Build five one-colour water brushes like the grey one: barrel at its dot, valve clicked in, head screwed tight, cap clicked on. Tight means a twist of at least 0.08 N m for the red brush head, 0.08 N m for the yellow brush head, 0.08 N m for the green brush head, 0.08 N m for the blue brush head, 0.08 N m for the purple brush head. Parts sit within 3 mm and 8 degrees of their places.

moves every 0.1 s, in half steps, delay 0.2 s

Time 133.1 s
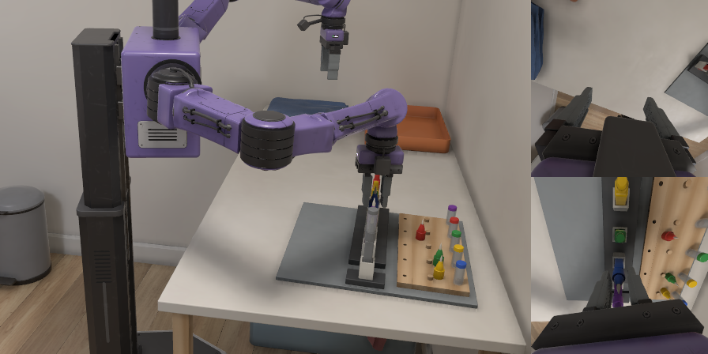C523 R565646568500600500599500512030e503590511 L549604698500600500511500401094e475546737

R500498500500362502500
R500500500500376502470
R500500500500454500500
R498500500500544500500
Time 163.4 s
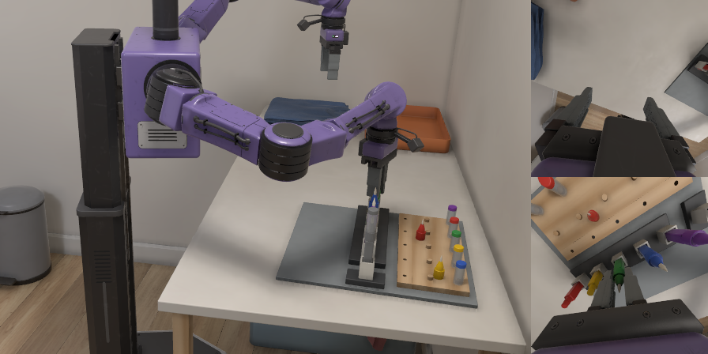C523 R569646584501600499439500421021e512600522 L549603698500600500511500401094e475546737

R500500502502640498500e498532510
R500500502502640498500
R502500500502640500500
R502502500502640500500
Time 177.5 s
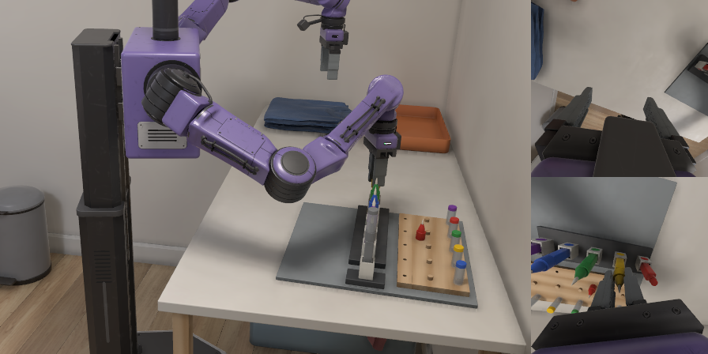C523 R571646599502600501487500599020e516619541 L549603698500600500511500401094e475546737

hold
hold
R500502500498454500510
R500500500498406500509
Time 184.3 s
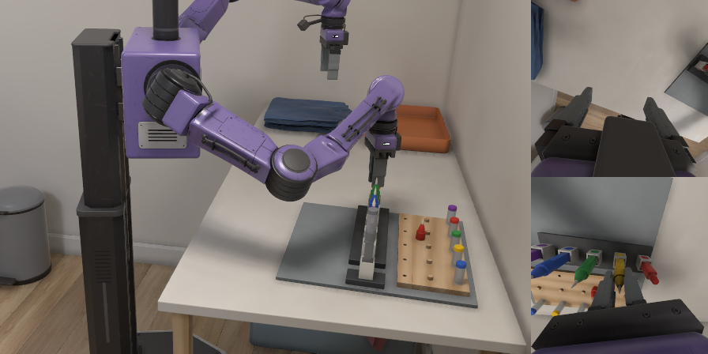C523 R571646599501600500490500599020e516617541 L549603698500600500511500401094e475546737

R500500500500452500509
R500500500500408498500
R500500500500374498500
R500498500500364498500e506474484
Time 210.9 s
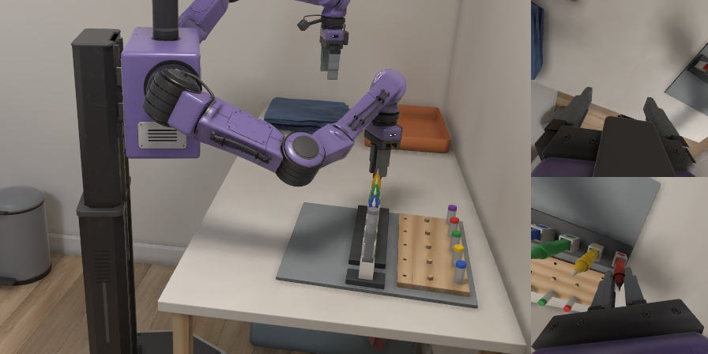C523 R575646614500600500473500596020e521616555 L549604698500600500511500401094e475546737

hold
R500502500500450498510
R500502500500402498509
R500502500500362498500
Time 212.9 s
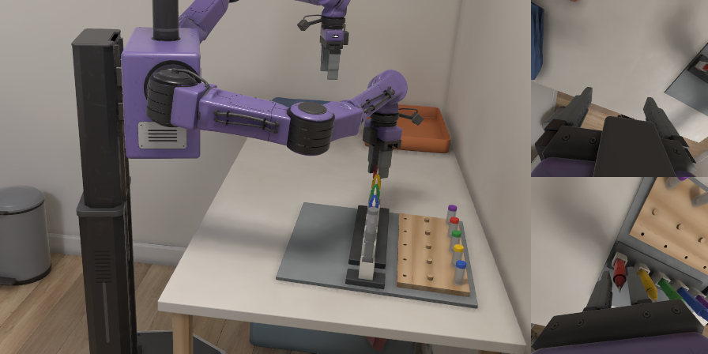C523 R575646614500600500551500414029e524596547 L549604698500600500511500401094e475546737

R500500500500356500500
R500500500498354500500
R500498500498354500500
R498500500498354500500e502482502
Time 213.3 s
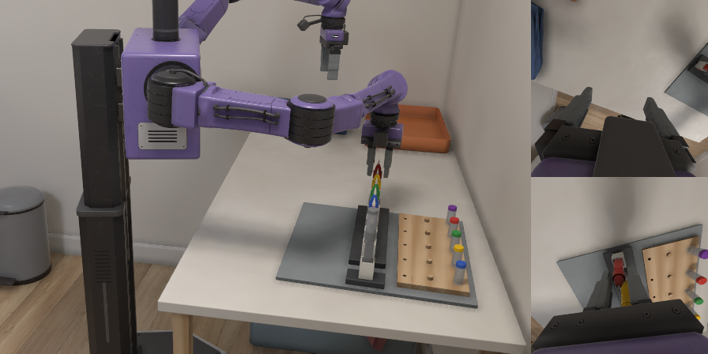C523 R575646614501600500599499484029e525591547 L549604698500600500511500401094e474547737

R498498502500354502500
R500500500500354502500
R500500500500354502500
R500500500500354500500
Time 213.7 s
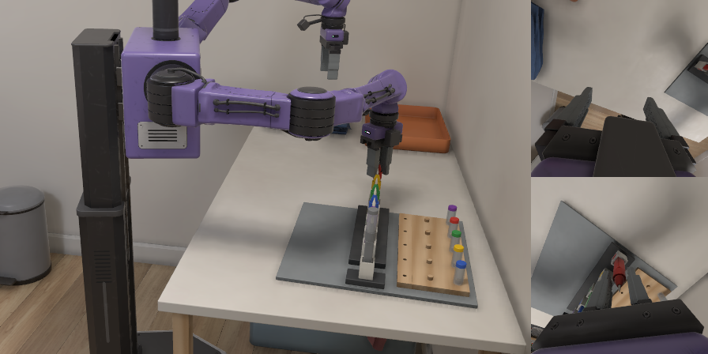C523 R575646614501600500575500566029e525588547 L549603698500600500511500401094e475546737

R500500500500370500471
R500498500500452500500e500500500
R500500500500546500500
R500500500500618500500
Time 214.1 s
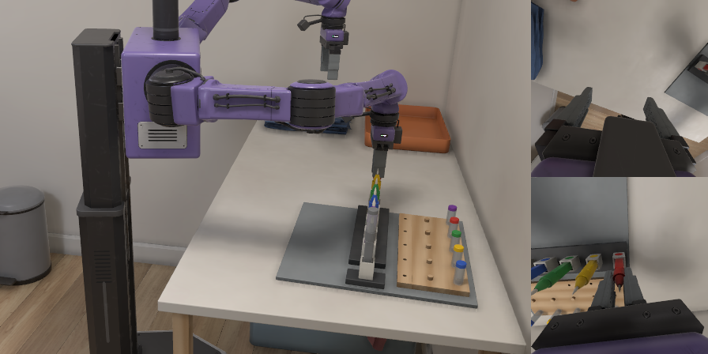C523 R575646614500600500502500600020e525584547 L549604698500600500511500401094e475546737

R500500498500642500500
R500500500500646500500
R500500500500646500500
R500500500500646500500e500526498 Le500498500
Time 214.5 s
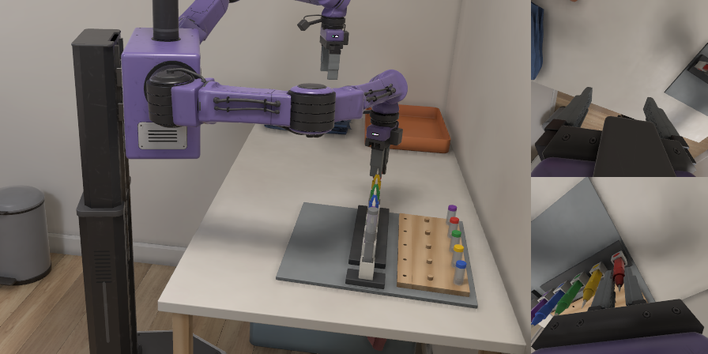C523 R575646614500600500569500573020e525586547 L549603698500600500511500401094e474546737

R500500500500646498500
R500500500502646498500
R500500500502646498500
R500500500502646498500
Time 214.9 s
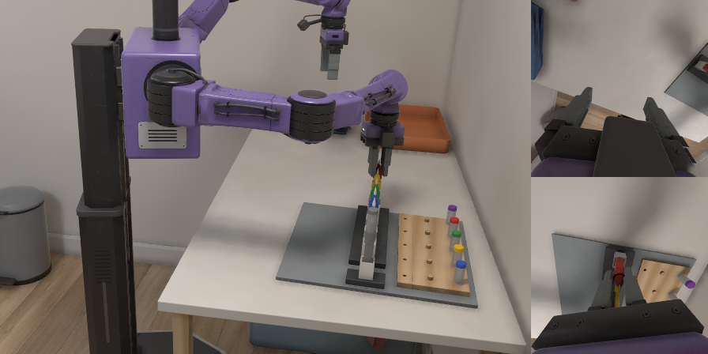C523 R575646614500600499600500504020e525589547 L549603698500600500511500401094e474546737

R502502500500646498500e498530502
R502502502500646500500
R502502502500646498500
R502500500500646498500
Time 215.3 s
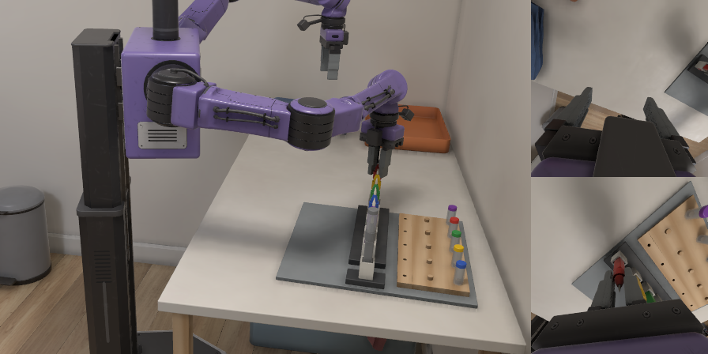C523 R575646614500600500567500426020e524593547 L549603698500600500511500401094e474546737

R500500500500646498500
R500500500502646498500
R500500500500644498500e494538506
R500500500500644498500
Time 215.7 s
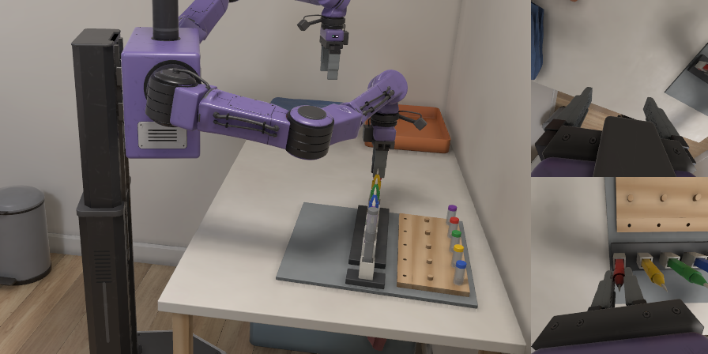C523 R575646614500600500475500403020e524599548 L549604698500600500511500401094e475546737

R502502500500646500500
R502502500502646500500
R502502500502646498500
R500502500500646498500
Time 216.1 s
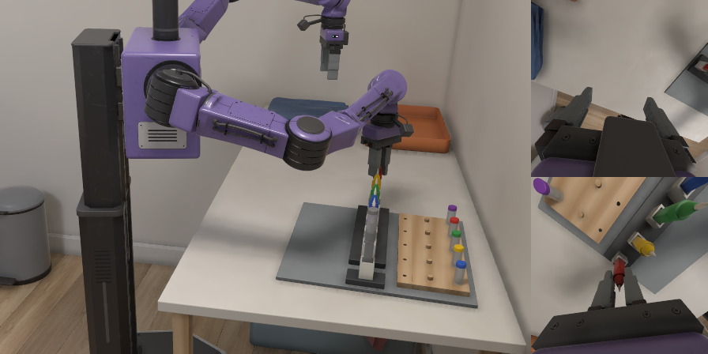C523 R575646614500600499415500448020e523604549 L549603698500600500511500401094e474546737

R500500500500646498500
R502500500500646498500
R502500500500644498500
R502500500500644498500
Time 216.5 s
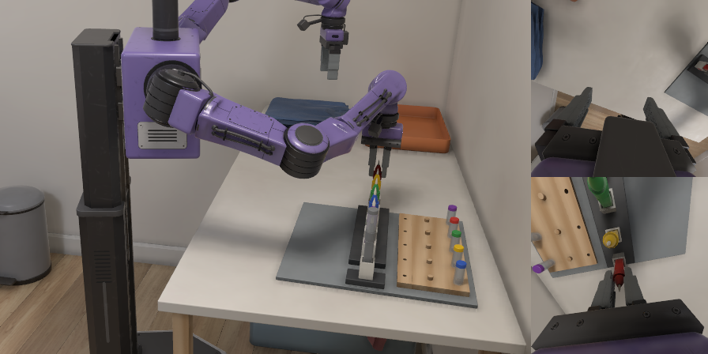C523 R575646614500600500405500532020e523609551 L549603698500600500511500401094e474546737

R500500500502638498500
R500502500502598498500
hold
hold
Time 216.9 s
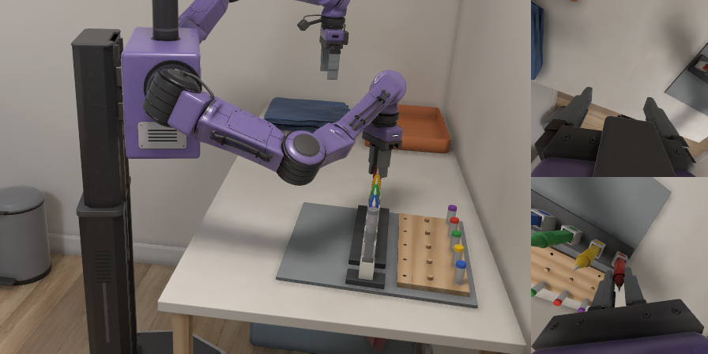C523 R575646614500600500462500593020e521614554 L549603698500600500511500401094e474546737

R502500500500502500500
hold
hold
R500500500500454498510
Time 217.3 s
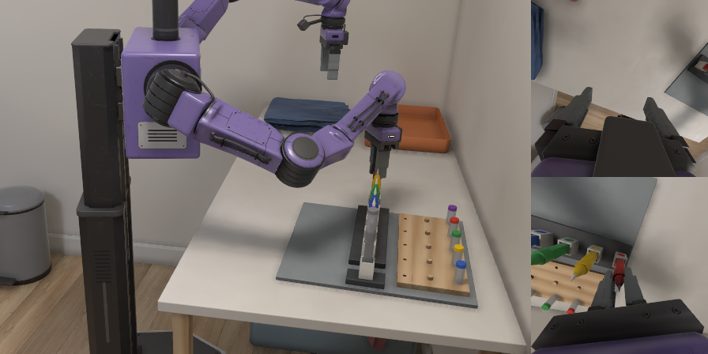C523 R575647614500600500474500597020e521616554 L549603698500600500511500401094e474546737

R502498500500410498509
R500498500500374500500e506478488
R500498500498368500500
R500500500498366500500
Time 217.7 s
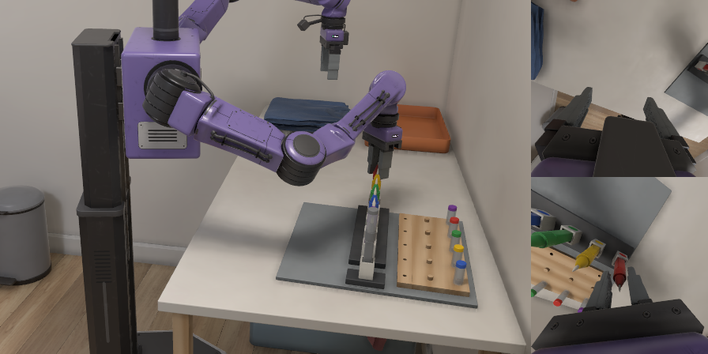C523 R575646614501600500445501584029e521614553 L549604698500600500511500401094e474546737

R500500500500366500500
R500500500500366502500
R500500500500366502500
R500498500500366500500
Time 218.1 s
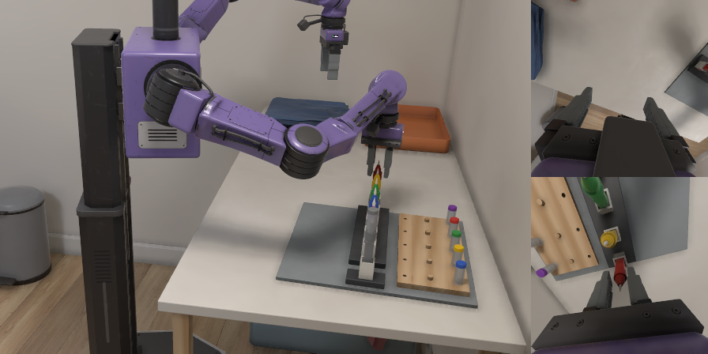C523 R575646614501600500402501518029e522610551 L549604698500600500511500401094e475546737

R500498500500366500500
R498500500500366500500
R500500500500368500500e504478494
R500500500500368500500
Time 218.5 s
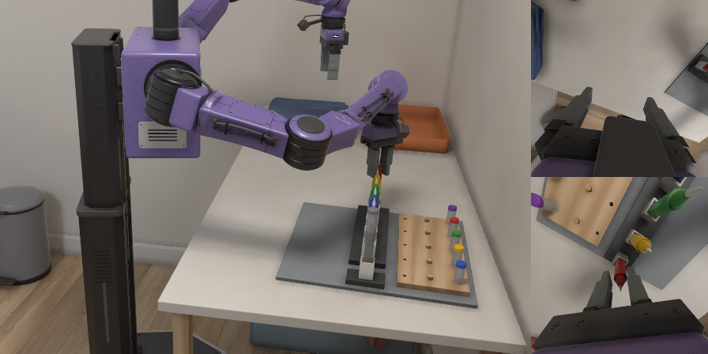C523 R575646614500600500419500441029e523604549 L549604698500600500511500401094e475546737

R500498500500366500500
R500500500500366500500
R500498500500378500471
R500500500500446500500
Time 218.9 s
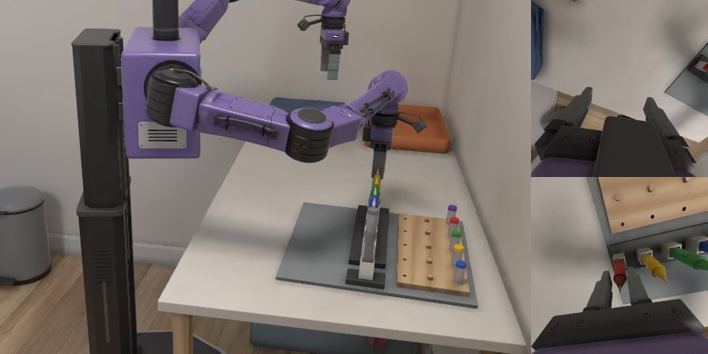C523 R575646614500600500486500401029e524600548 L549604698500600500511500401094e475546737

R500500498500522500500
R500500498500580500500e496522500
R500500500500598500500
R500500500500600500500
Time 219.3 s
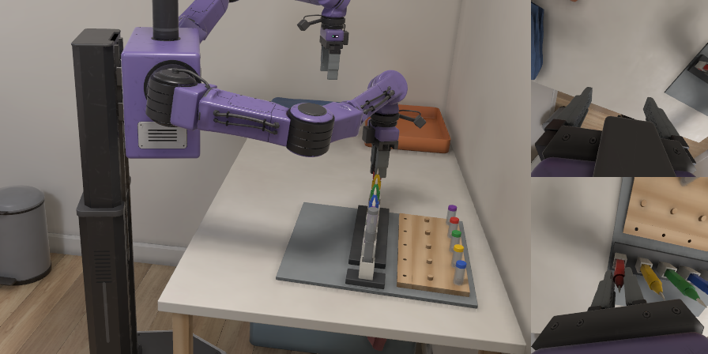C523 R575646614500600500511500401020e524597547 L549604698500600500511500401094e474546737

R500500500500598500500
R500500500500596500500
R498500500500596500500
R500500500500596500500
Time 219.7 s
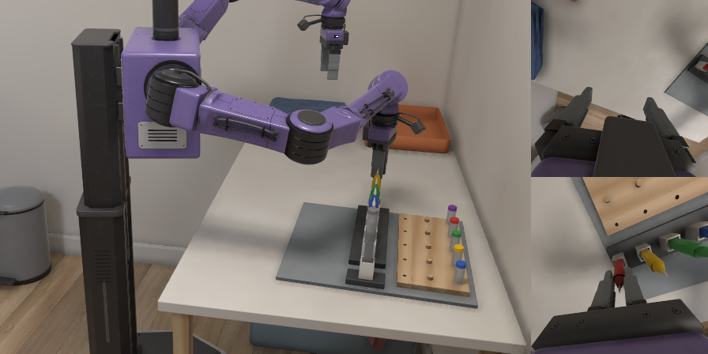C523 R575646614500600500453500412020e524601548 L549603698500600500511500401094e474546737

R500500500500596500500
R500500502500596500500
R500500502500596498500e494528508
R500500502502596498500
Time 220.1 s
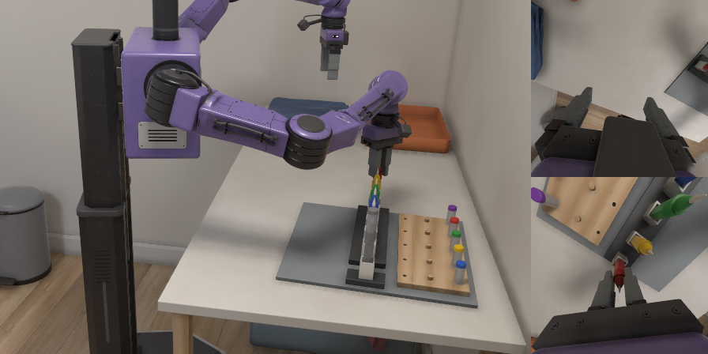C523 R575646614500600499413500451020e524603549 L549603698500600500511500401094e474546737

R500500500500476500500
hold
hold
hold
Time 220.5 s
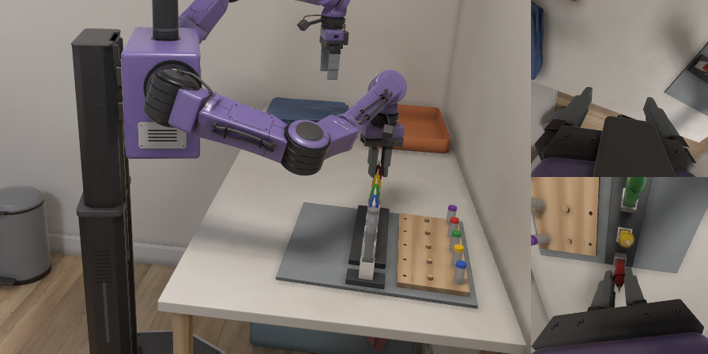C523 R575646614500600499406500466021e523605550 L549603698500600500511500401094e474546737

hold
R500500500500500500515
hold
hold
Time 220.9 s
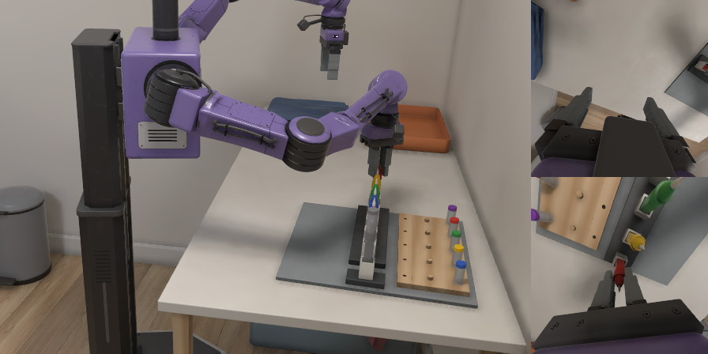C523 R575646614500600499408500462025e523605550 L549603698500600500511500401094e474546737

hold
R500494498
R500478496500498500500
R498454490500492500500
R495422478500478500500
R491398458500460500500
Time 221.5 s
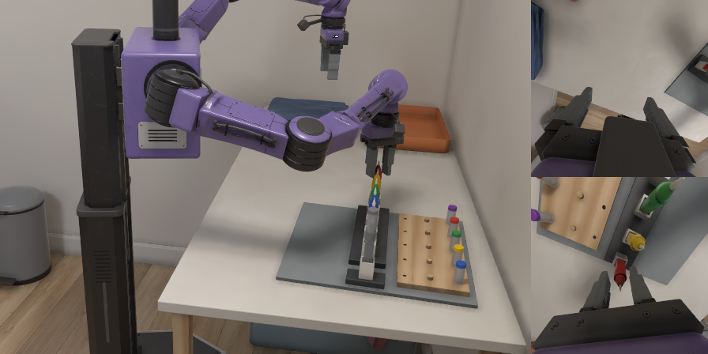C523 R575645614500600499408500462036e523604549 L549604698500600500511500401094e474546737

R486390436502438500500
R482396417502422500500
R477412399500414502500
R475430385500410502500
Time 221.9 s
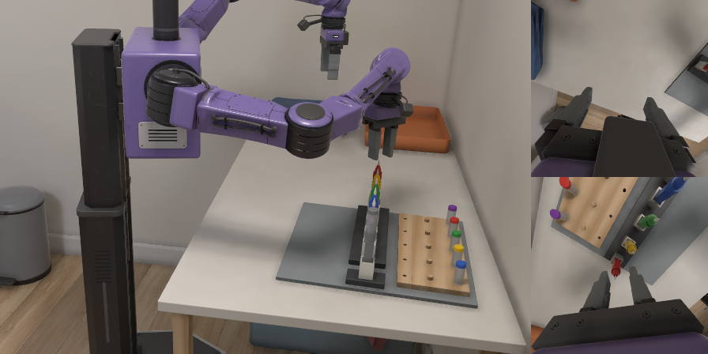C523 R574630608501600499417500444036e523595543 L549604698500600500511500401094e474546737

R472452373498410502500
R470474367500416502500
R470498363500428502500
R470524367500444502500
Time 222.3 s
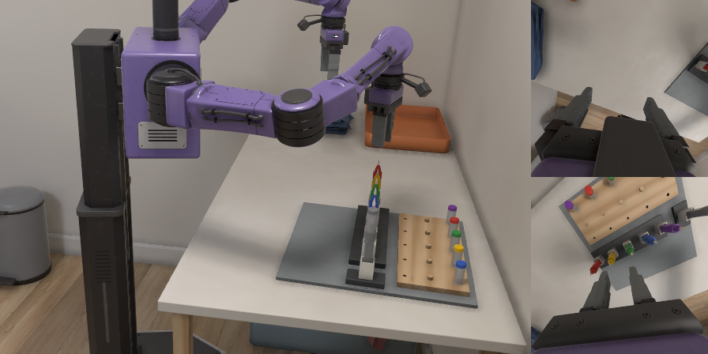C523 R570617589501600500457500410036e517584528 L549604698500600500511500401094e475546737

R474552377500464502500
R477574395498480502500
R482594419
R486598442
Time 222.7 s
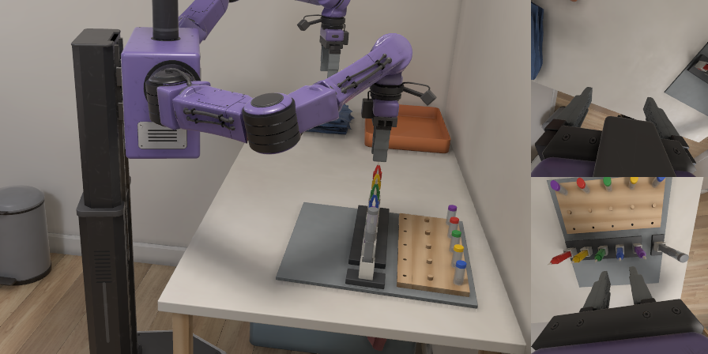C523 R564621564500600501494501400036e500585509 L549603698500600500511500401094e475546737

R493584466
R495558482
R498530494
R500512498
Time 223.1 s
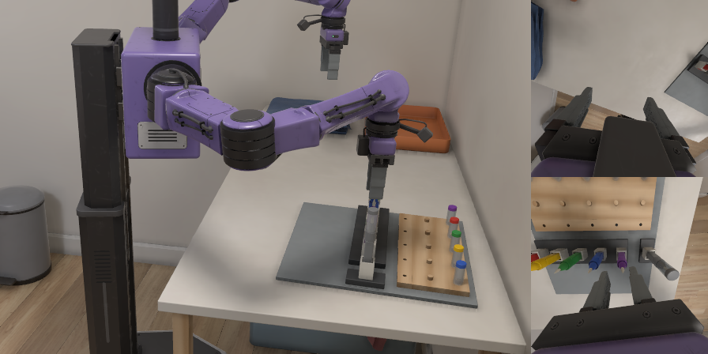C523 R562635554499600500497500400036e495589505 L549603698500600500511500401094e474546737

hold
hold
hold
hold
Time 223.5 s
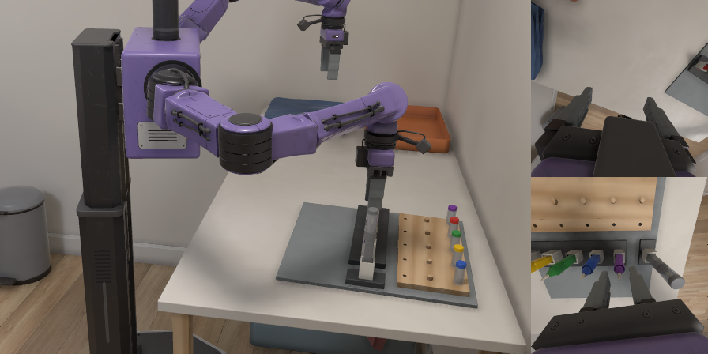C523 R562639553499600500496500400036e494590504 L549603698500600500511500401094e474546737

hold
R500516502502502498500
R502532502504502498500e498518500
R502542500
R502536500
R500524500
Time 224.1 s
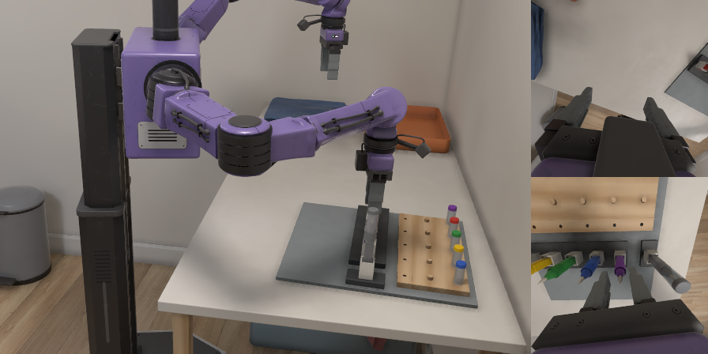C523 R562642554500600501496501400036e494591504 L549604698500600500511500401094e474546737

hold
hold
R500500500
hold
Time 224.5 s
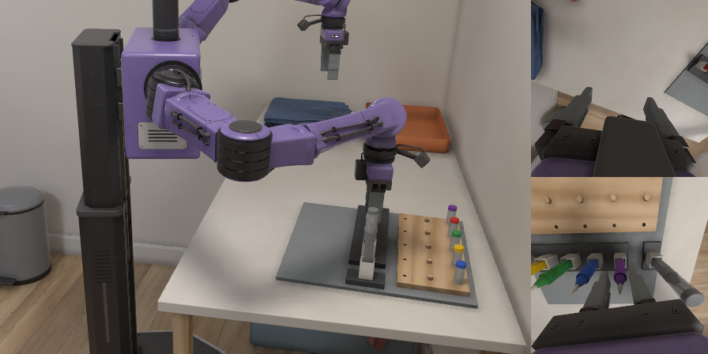C523 R562646554500600501495501400036e494593504 L549603698500600500511500401094e474546737

R500502500500500500464
R500502500
hold
hold
R500500500500502500500
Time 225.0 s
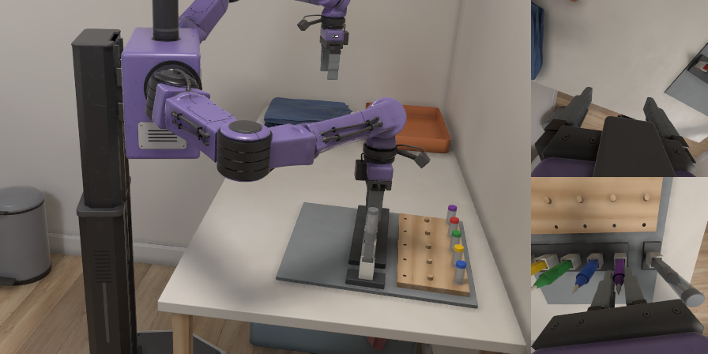C523 R562647554500600501495501400021e494593504 L549603698500600500511500401094e474546737

R500500500500512500500
R500502500500522500500
R500502500500532500500
R500502500500534500500
R500502500500536502500
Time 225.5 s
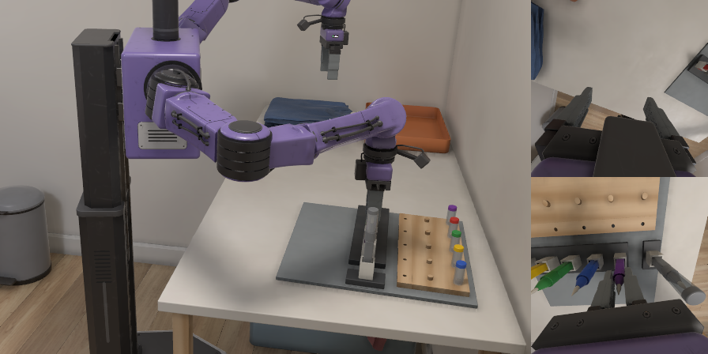C523 R562647554500600501488501401021e494593504 L549603698500600500511500401094e474546737

R500500500500534502500
R500500500500528502500
R500500500500520500500
R500500500500514500500
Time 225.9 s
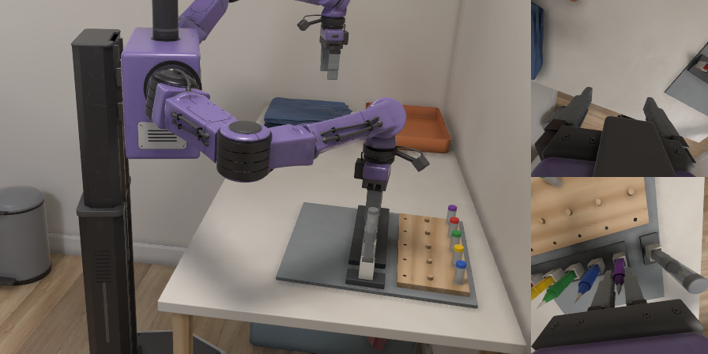C523 R562647553500600501470501405021e494593504 L549603698500600500511500401094e474546737

R500500500500512500500
R500500500500498500500
hold
hold
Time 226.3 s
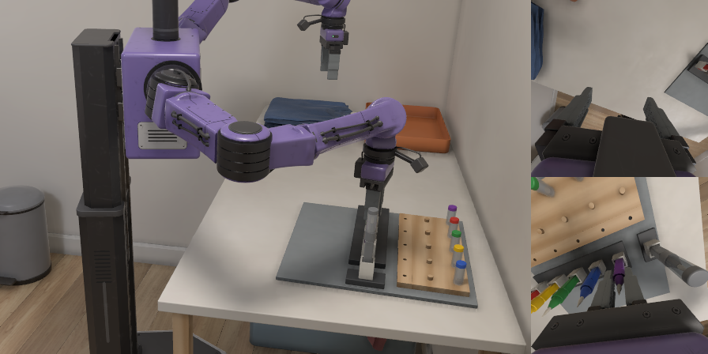C523 R562647553500600501460501408021e494593504 L549603698500600500511500401094e474546737

hold
hold
R500500500500500500515
hold
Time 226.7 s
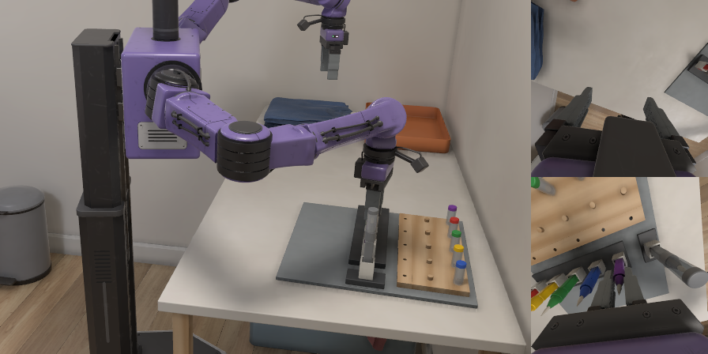C523 R562647553500600501463501407021e494593504 L549603698500600500511500401094e474546737

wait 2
R500496500
R500482502500498500500
R500462504500496500500
R502430510500492500500
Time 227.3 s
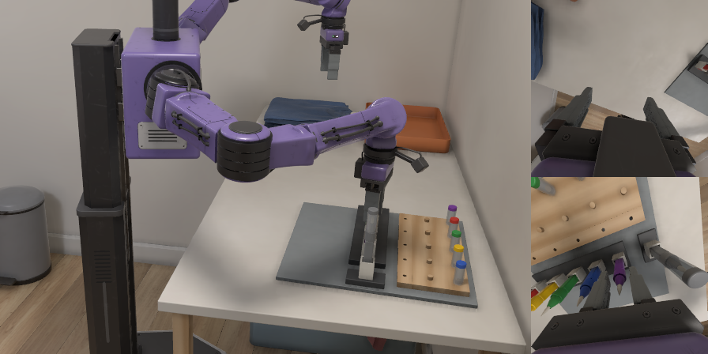C523 R562647553500600501463501407036e494593504 L549603698500600500511500401094e474546737

R505404518500486500500
R507386534500484500500
R510386552500482500500
R516406578500482500500
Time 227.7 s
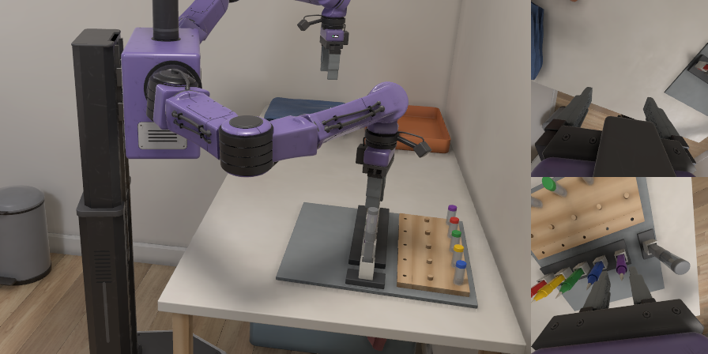C523 R563634555500600501468501405036e496588506 L549603698500600500511500401094e474546737

R523432597500480500500
R525470615500480500500e572490572
R526502623500482500500
R524538621500482500500
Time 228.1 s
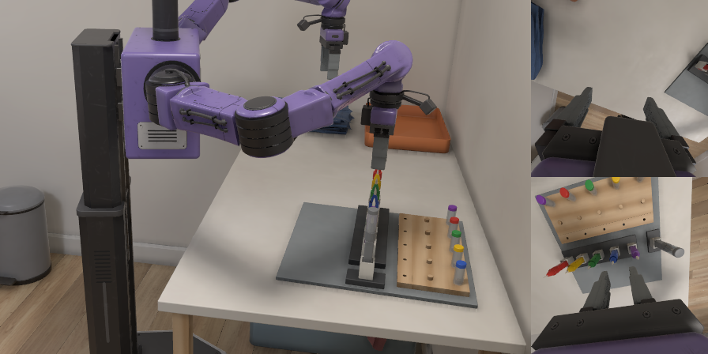C523 R565619566500600501478501403036e504583512 L549603698500600500511500401094e474546737

R523562613500482500500
R521582595500484500500
R516592578502486500500
R512582552
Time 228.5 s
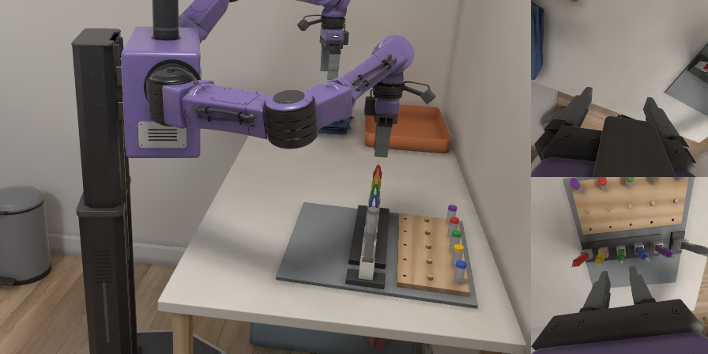C523 R570623587500600500489500401036e515585525 L549604698500600500511500401094e475546737

R507564532
R502536514502498498500
hold
hold
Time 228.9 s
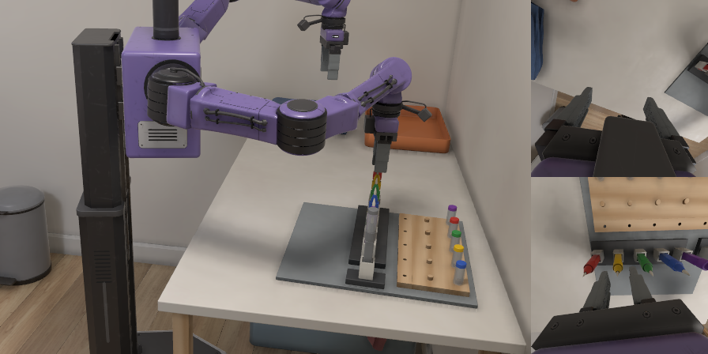C523 R572637598499600501495501400036e520591533 L549604698500600500511500401094e475546737

hold
hold
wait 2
R498518500498500500500
R498534500
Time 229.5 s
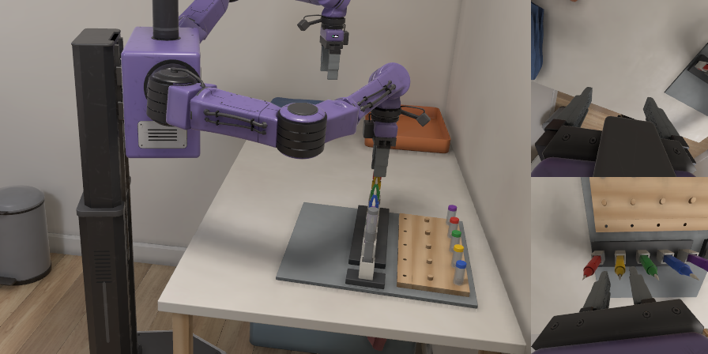C523 R572639599500600501496501400036e520592533 L549604698500600500511500401094e475546737

R498546500
R500538500
R500526500
hold
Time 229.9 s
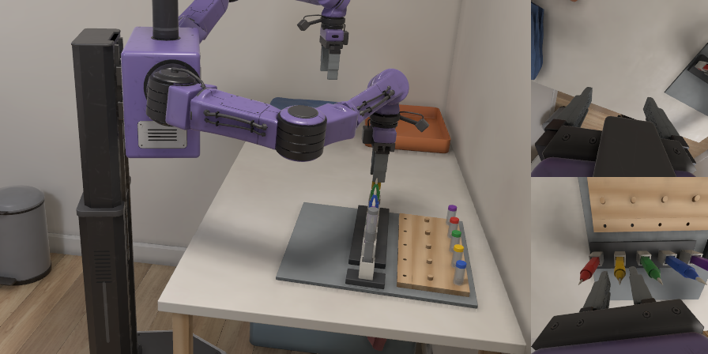C523 R572644599500600501496500400036e519595533 L549604698500600500511500401094e475546737

hold
hold
hold
R500502500500500500464
